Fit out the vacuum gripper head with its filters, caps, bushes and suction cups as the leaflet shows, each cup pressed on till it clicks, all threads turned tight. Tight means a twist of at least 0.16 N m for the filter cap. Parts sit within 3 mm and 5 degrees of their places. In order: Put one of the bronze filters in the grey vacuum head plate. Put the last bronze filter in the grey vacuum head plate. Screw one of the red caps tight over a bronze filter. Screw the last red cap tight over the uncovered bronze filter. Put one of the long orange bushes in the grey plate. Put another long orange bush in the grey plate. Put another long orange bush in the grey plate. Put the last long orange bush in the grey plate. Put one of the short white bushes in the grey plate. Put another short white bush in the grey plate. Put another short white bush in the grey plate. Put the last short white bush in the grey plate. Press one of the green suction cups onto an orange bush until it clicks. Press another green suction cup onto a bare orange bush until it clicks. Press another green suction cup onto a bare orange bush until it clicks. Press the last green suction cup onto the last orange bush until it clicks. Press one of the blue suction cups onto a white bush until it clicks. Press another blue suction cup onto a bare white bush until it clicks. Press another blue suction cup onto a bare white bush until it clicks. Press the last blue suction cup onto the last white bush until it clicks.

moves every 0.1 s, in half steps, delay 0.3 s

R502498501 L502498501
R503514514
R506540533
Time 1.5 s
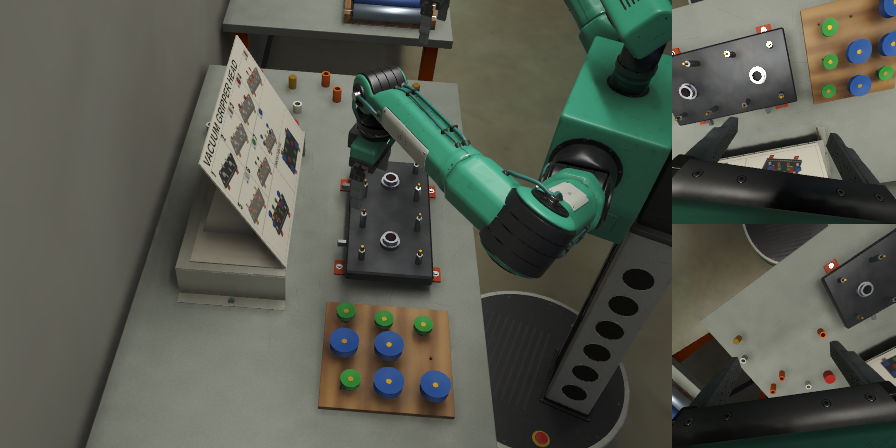C546 R567711603500600500457500410110e634670667 L529727487500600500456500410110e575668406

R509564553
R510576566
R508582568e532548539
R508584568500500500460e533546535 L504498499
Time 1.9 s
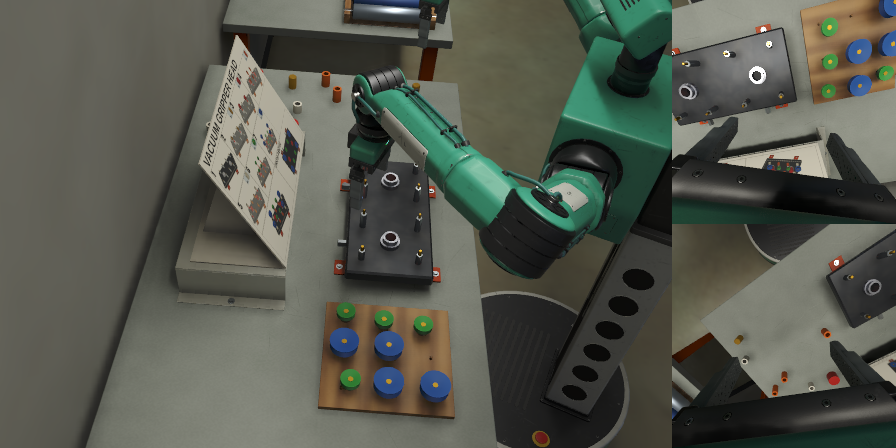C546 R567717607500600500457500410110e635673669 L529727487500600501456501410110e575668406

R508582566500500500460e533548533
R508582568500500500460e532550531
R508582568500500502460
R508582568500500502475
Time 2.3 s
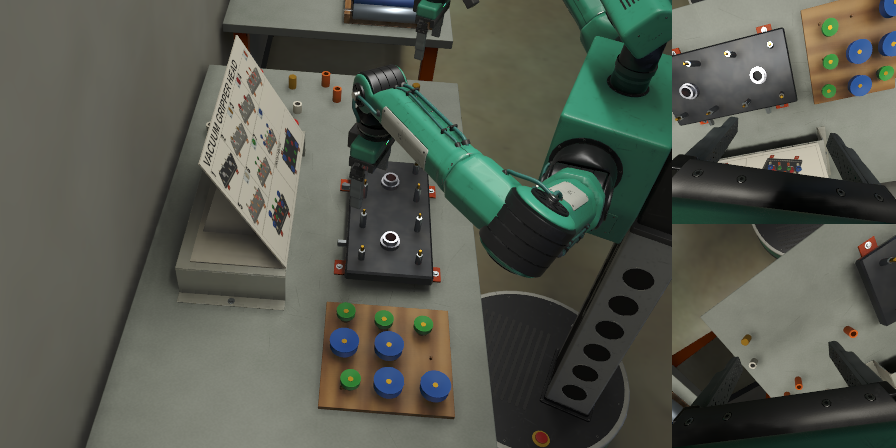C546 R568734621500600499457500410096e642683677 L529727488500600501456501410110e575668406

R508582568
R508582568
R508582566502500500500e524538515
R507582564e524534513
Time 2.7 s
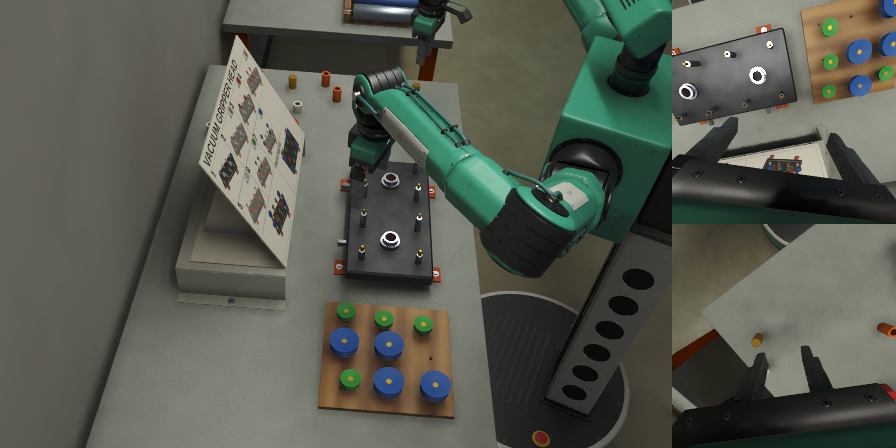C546 R570754637500600499457499410042e651696685 L529727488500600501456501410110e575668406

R507576552e515532509
R504566534e508528506
R504542516
R503518503
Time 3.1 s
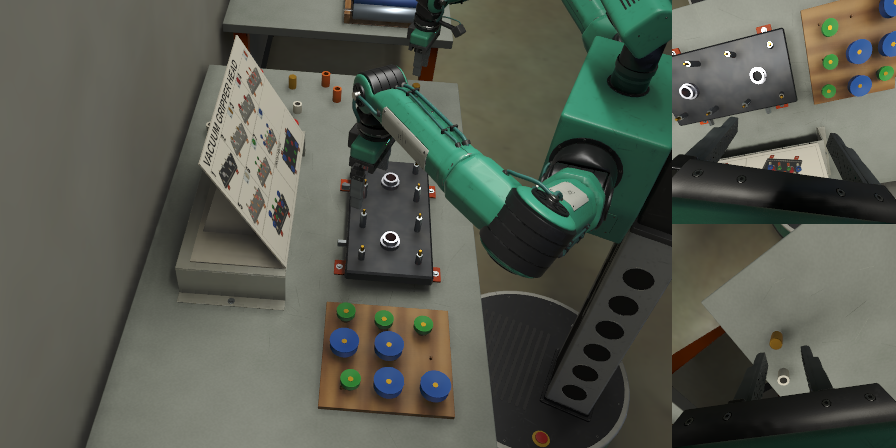C546 R571769649500600500457500410042e655702687 L529727488500600501456501410110e575668406

hold
hold
hold
hold
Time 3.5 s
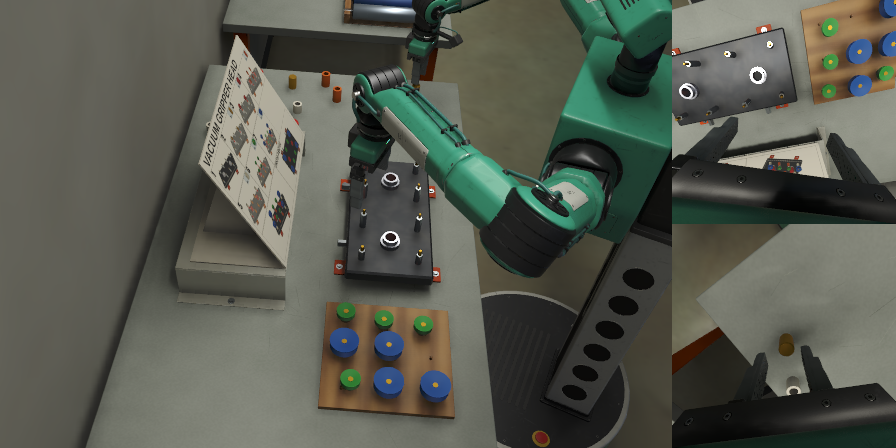C546 R571777652500600500457500410042e656706688 L529727488500600500456501410110e575668406

hold
R502496500
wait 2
R502500500
R500510500
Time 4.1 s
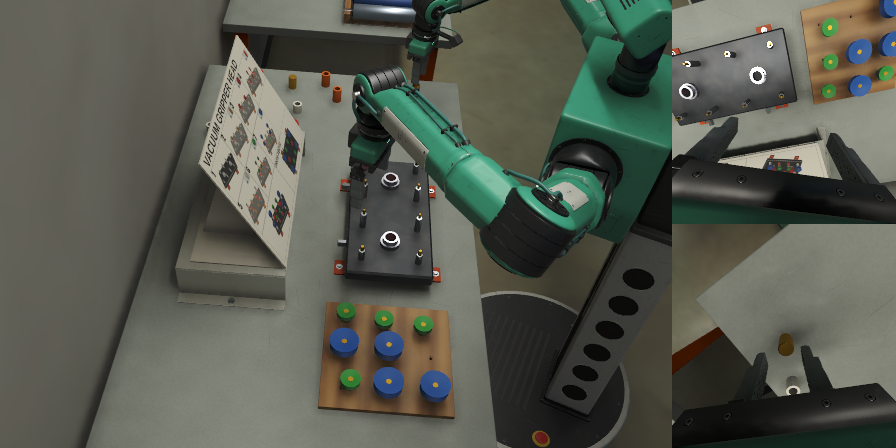C546 R571777652500600500457500410042e656706688 L529727488500600500456501410110e575668406

R496522499
R496532499
R500534500
R502528500
R504520499
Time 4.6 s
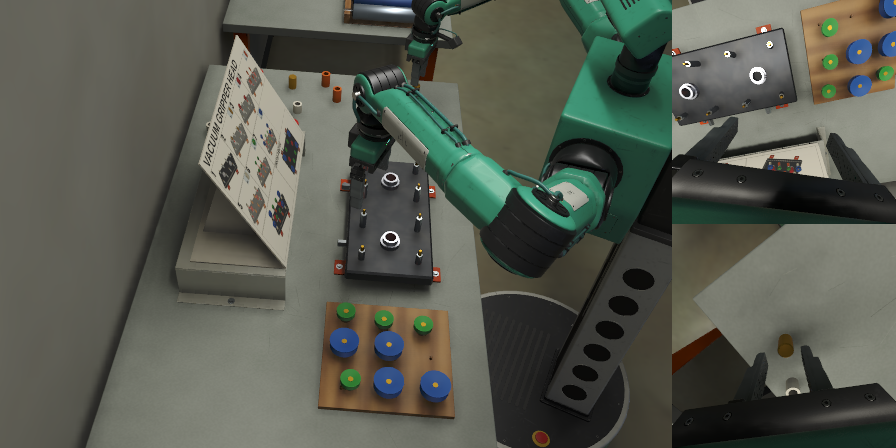C546 R570779652500600500457500410042e655707688 L529727488500600500456501410110e575668406

R502510500
hold
hold
R502498500500500500470
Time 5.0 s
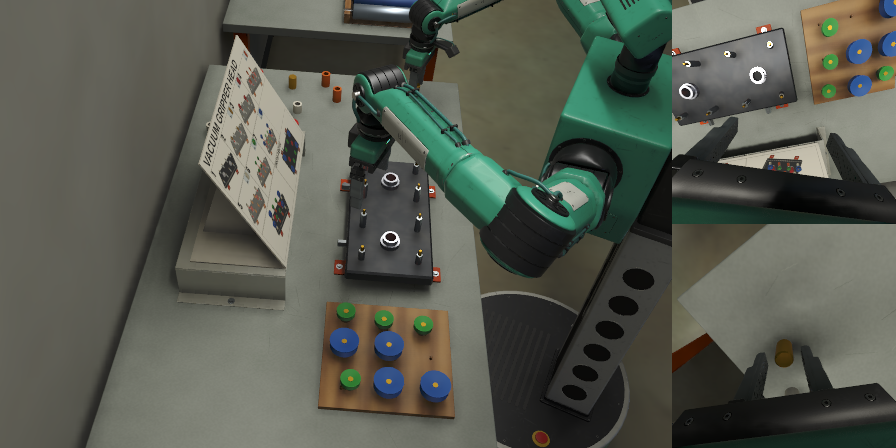C546 R570785652500600500457500410042e654710688 L529727488500600500456500410110e575668406

hold
hold
hold
hold
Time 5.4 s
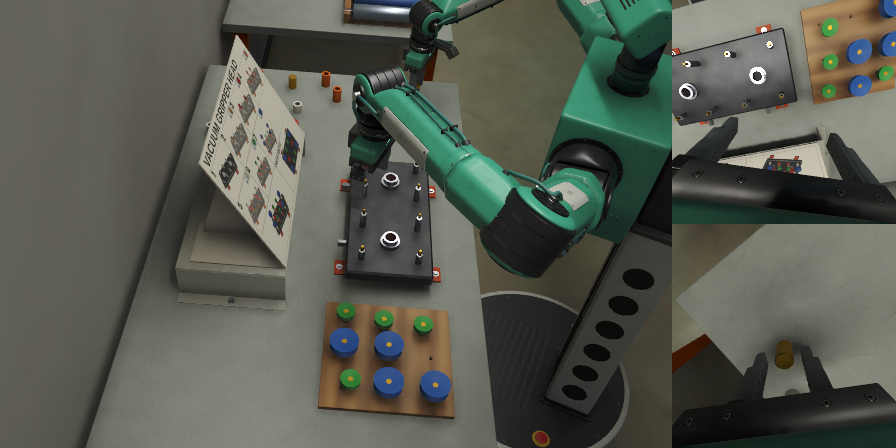C546 R570786652500600500457500410032e654710688 L529727488500600500456501410110e575668406

hold
R504466493
R505434480500502500500
R506414459500504502500e497462495
R509416438500506500500e485460491
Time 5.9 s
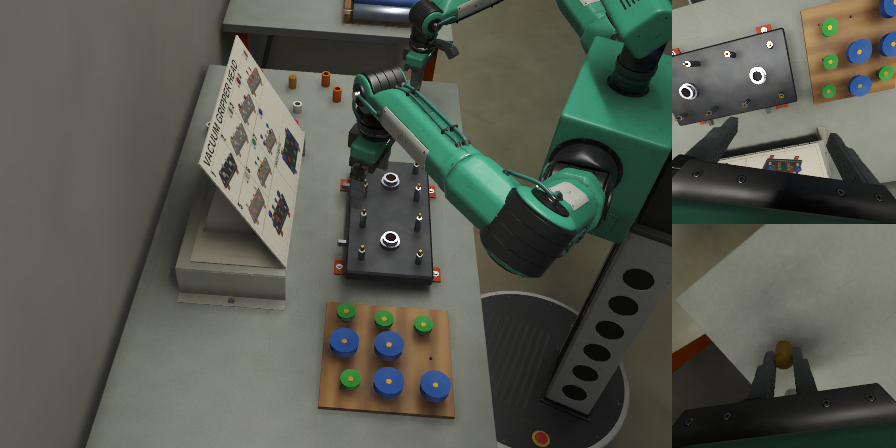C546 R570785652500600500457500410021e654710688 L529727488500600500456501410110e575668406

R511418425500508500500e476462487
R511422421500508500500e474462486
R511424421500508500500e471458482
R512430423498508499500e469460481
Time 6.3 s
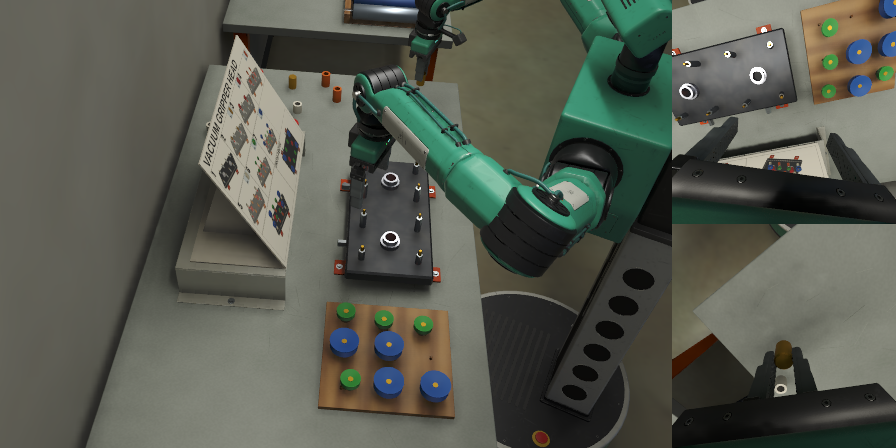C546 R571768642500600500454500411021e654703687 L529727488500600500456500410110e575668406

R511458437498506499500
R508486457500504500500
R505502480
hold
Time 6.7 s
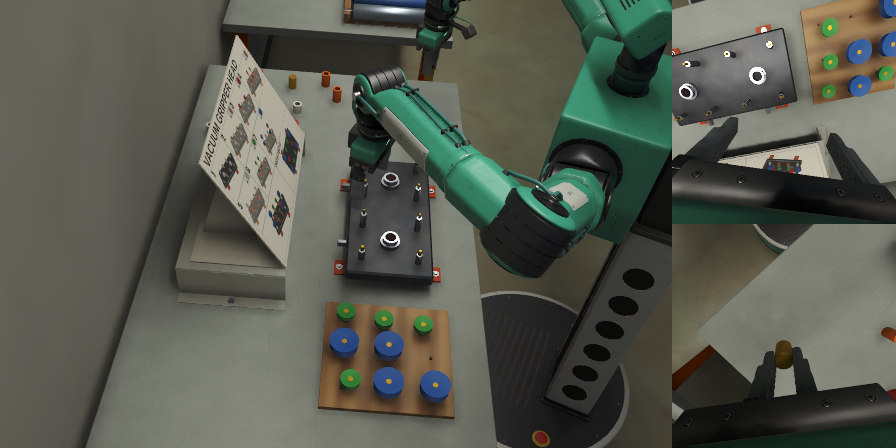C546 R573754626500600500449500414021e649695684 L529727488500600500456501410110e575668406

R502498500498500500500
R502498500
hold
B501498506
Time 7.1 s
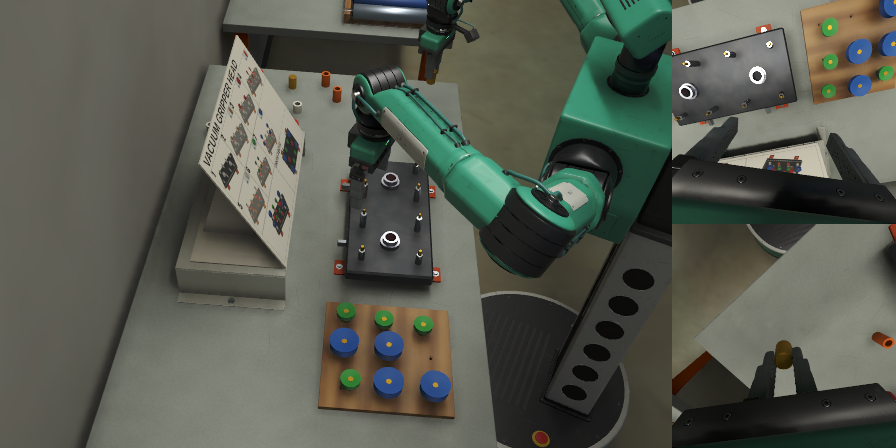C546 R574754622500600500448500415021e646693682 L529727488500600500456501410110e575668406

B502495517
B504492530
B505489541
B507485551
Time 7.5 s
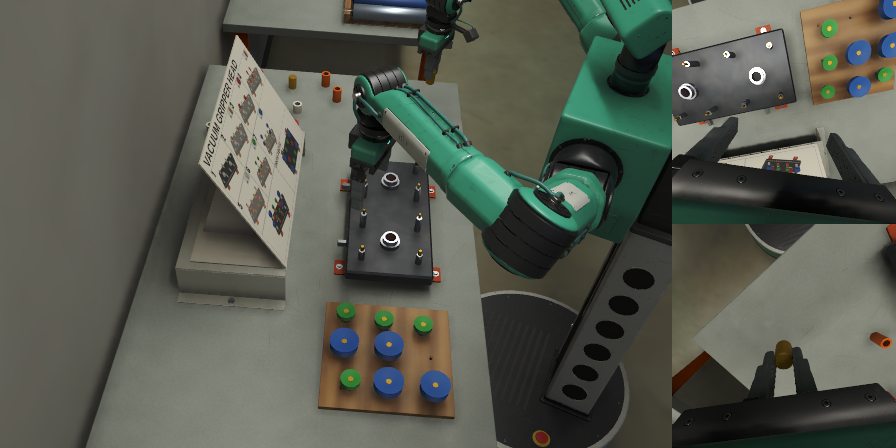C546 R572754621500600500449500414021e643693683 L530727485500600501458501409110e578668405

B508482561
B509481569
B510479575
B511478579
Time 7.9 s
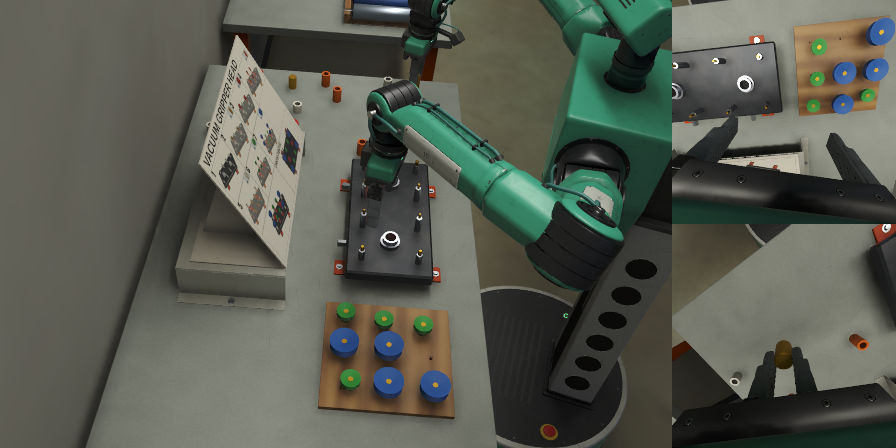C546 R562754614500600500460500408021e628693684 L535727475500600501469501405110e590668402

B512477581
B511478580
R502498501 B511478579
B510479574
